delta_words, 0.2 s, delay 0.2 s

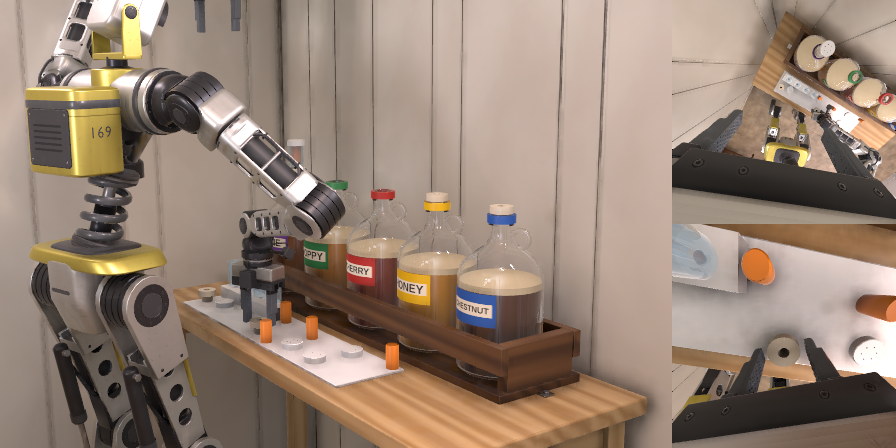R -174 550 1855, 0 100 0, 83 0 -56, 56. L -280 -82 2163, -1 100 0, 77 0 -64, 110. Base. Camera 589, 0 18 98, 100 1 0

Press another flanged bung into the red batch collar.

R right 0 tipaway 0 close 24 L right 0 B500500500
